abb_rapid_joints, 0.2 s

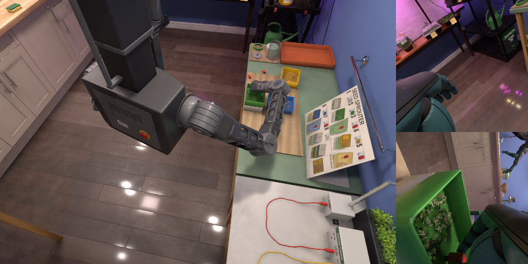R joints 27 41 -19 82 93 -67 -121, 622 -284 846, 68 21 -70, -29 96 1, 5, tips 14 33 124, 15 62 125, 7 43 71, -10 40 63. L joints 3 26 36 119 42 -98 -9, 438 486 930, 3 -8 -100, -100 -3 -3, 96, tips 15 24 117, 21 -116 117, 4 -118 119, -13 -118 115. Torso joints 461. Base. Camera -399 -471 1775, 51 30 -81, 48 -87 -2
T_ROB_R: MoveAbsJ [26.8,41.0,-18.7,82.0,92.8,-66.8,-121.0], vmax, fine, tool0;
T_ROB_R: g_MoveTo 5.3;
T_ROB_R: Set_thumb [14.3,32.6,124.4];
T_ROB_R: Set_index [15.3,62.3,125.1];
T_ROB_R: Set_middle [6.7,43.4,70.9];
T_ROB_R: Set_ring [-10.0,40.2,62.7];
T_ROB_L: MoveAbsJ [2.7,26.5,36.1,119.4,42.5,-97.8,-9.4], vmax, fine, tool0;
T_ROB_L: g_MoveTo 96.0;
T_ROB_L: Set_thumb [15.4,23.6,117.3];
T_ROB_L: Set_index [20.8,-116.5,117.3];
T_ROB_L: Set_middle [3.6,-117.6,118.9];
T_ROB_L: Set_ring [-12.8,-117.7,115.1];
Set_torso [461.0];
Set_base [0.0,0.0,0.0];

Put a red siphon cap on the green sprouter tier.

T_ROB_R: MoveAbsJ [26.4,40.5,-18.8,81.3,92.8,-66.5,-122.0], vmax, fine, tool0;
T_ROB_R: g_MoveTo 1.7;
T_ROB_R: Set_thumb [15.4,35.6,123.4];
T_ROB_R: Set_index [15.4,60.2,124.6];
T_ROB_R: Set_middle [6.6,43.3,70.6];
T_ROB_R: Set_ring [-10.0,40.2,62.6];
T_ROB_L: Set_thumb [15.5,23.8,117.2];
T_ROB_L: Set_middle [3.7,-117.9,118.6];
T_ROB_L: Set_ring [-12.7,-117.8,115.0];
